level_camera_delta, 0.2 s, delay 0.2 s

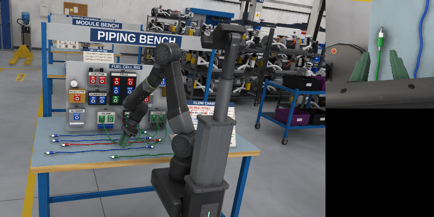R -155 673 1434, -35 92 -20, -50 0 87, 33. Base. Camera 753, 3 30 95, 99 -11 0

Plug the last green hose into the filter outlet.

R498506498500500500500 B500500500
